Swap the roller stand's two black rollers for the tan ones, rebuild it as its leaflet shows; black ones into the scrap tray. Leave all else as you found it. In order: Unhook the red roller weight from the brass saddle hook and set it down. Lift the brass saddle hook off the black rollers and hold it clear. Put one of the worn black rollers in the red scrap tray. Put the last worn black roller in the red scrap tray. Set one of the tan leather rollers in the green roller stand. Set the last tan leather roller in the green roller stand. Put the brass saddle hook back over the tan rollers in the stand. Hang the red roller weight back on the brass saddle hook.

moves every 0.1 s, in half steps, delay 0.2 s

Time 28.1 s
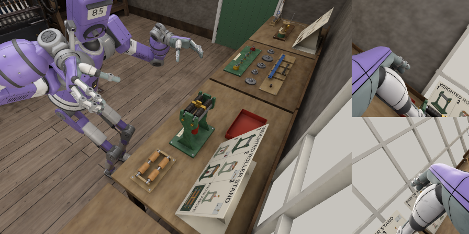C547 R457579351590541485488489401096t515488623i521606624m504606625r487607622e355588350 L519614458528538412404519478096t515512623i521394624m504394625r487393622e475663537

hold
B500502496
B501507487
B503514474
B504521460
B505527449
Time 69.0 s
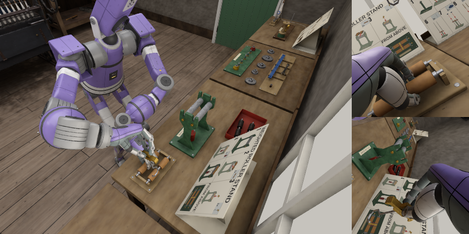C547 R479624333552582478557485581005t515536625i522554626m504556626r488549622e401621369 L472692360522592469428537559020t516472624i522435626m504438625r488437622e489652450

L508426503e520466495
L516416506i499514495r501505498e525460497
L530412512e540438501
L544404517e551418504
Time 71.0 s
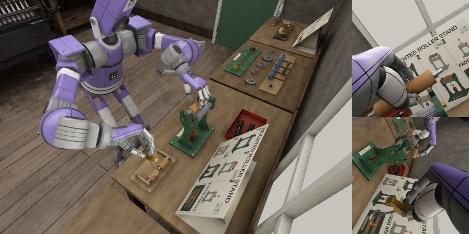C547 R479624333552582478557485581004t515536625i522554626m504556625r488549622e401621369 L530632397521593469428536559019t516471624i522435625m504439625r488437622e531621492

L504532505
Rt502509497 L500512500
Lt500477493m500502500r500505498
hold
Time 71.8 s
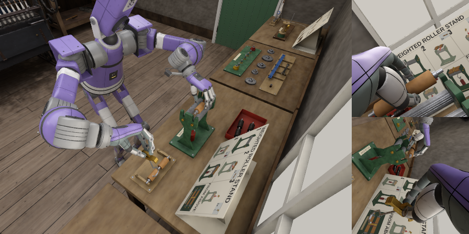C547 R479624333552582478557485581005t515536625i522554626m504556625r488549622e401621369 L533638400522593470427536559019t516471625i522435625m504439625r488438622e532624496

L498528501
L500530500e500510504
L501530502t499482494i499511497m501501499r500504499e499506503
L500518500t500494499i500504499m500501500r500501500
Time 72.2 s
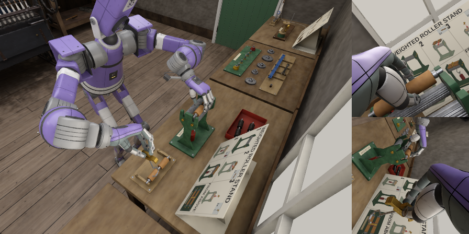C547 R479624333552582478557485581005t515536625i522554626m504556625r488549622e401621369 L532644400523593473428535559019t516471625i522435625m504439625r488437622e532626496

Lt500501500i500499500m500499500r500499500
Lt500501500i500499500m500499500r500499500
Lt500502500i500498500m500498500r500498500
Lt500502500i500498500m500497500r500498500
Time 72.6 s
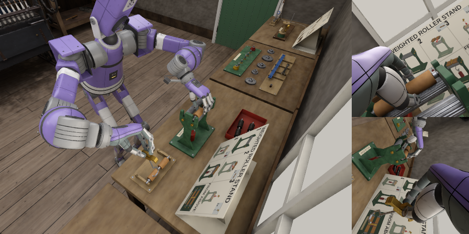C547 R479624333552582478557485581005t515536625i522554626m504556625r488549622e401621369 L532646400523593472428535559023t516473625i522434626m504438625r487436622e532627497

Lt500504500i500496500m500495500r500496500
Lt500503500i500497500m500495500r500496500
Lt500501500i500499500m500496500
hold
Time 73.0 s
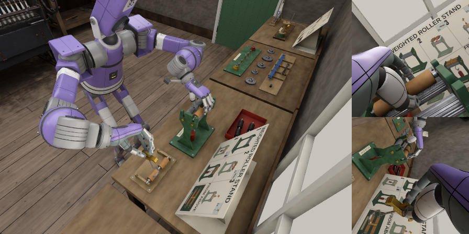C547 R479624333552582478557485581005t515536625i522554626m504556625r488549622e401621369 L532646400523593473428535559030t516476625i522430626m504434625r487432622e532627497

Li499501500
Lt499499500
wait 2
L497474504t500501500i500498500m500498500r500498500
L493448503
Rm500498499 L477436489
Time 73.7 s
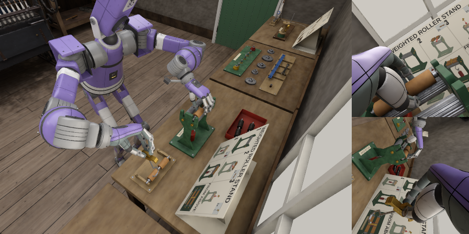C547 R479624333552582478557485581005t515536625i522554626m504556625r488549622e401621369 L532646400523593473428535559030t515476625i521431626m504432625r487431622e532626497

L459444471500498500500
L438454450497498499500e477470424
L424470434e467474412
L420500430497500499500e463490413
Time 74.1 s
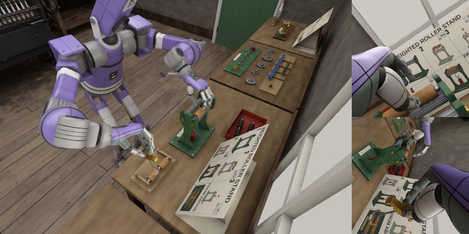C547 R479624333552582477557486581005t515536625i522554626m504556625r488549622e401621369 L527634397523593472427535559033t515477625i521429626m504430625r487429622e529620487

L425530432e460508421
L436558440e459528433
R500496500499500498500 L442572444497500499500e460536444
L449584449e462540454
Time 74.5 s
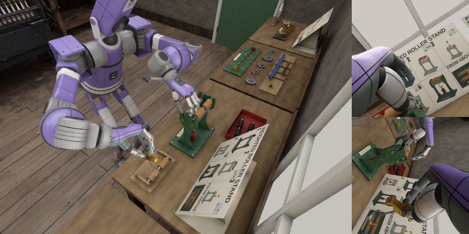C547 R479624333552582478557486581005t515536625i522554626m504556625r488549622e401621369 L511636382524593471427536558033t515477625i521429626m504430625r487429622e521621470

L449588449e461542456
L451586448e459542460
L450586451498500501500e452544459
L449584449e448542461
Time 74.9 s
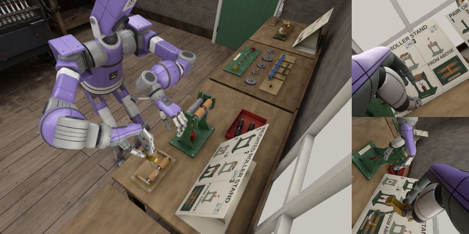C547 R479624333553582477557485581005t515536625i522554626m504556625r488549622e400622369 L500653371524593471427537558033t515477625i521429626m504430625r487429622e512630460

L450586451498502501500e444540462
L450586451e441540464
L453578452e438536468
L461566461497500499500e442530472
